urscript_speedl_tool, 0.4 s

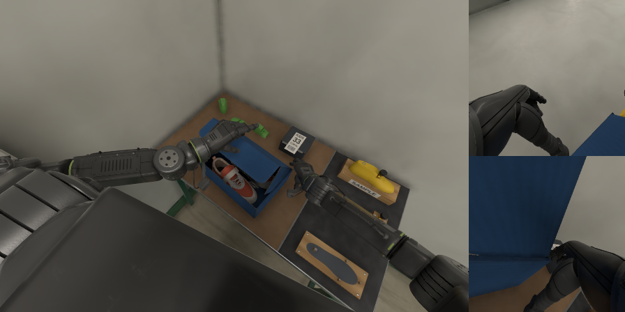R 233 682 344, -1 98 21, -4 -21 98, 81, tips 13 -11 103, 18 89 104, 4 89 105, -11 90 102, -24 88 86. L 31 416 321, 68 60 43, -51 80 -32, 56, tips 13 7 104, 14 -85 105, 5 -37 75, -8 -33 61, -17 -32 53. Base. Head 25 57. Camera 781, 0 84 54, 100 0 0

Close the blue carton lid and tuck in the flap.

speedl(in_tool([0.000, 0.000, 0.000, 0.00, 0.00, 0.00]), a=5) # right
rq_move(0) # right
set_thumb([0.000, 0.000, 0.000]) # right
set_index([0.000, 0.000, 0.000]) # right
set_middle([0.000, 0.000, 0.000]) # right
set_ring([0.000, 0.000, 0.000]) # right
set_little([0.000, 0.000, 0.000]) # right
speedl(in_tool([0.000, 0.000, 0.000, 0.00, 0.00, 0.00]), a=5) # left
rq_move(0) # left
set_thumb([0.000, 0.004, 0.000]) # left
set_index([0.005, -0.004, 0.000]) # left
set_middle([0.001, -0.099, 0.035]) # left
set_ring([-0.002, -0.131, 0.058]) # left
set_little([-0.021, -0.136, 0.066]) # left
set_base([0.000, 0.000, 0.000])
set_head([0.00, 0.00])
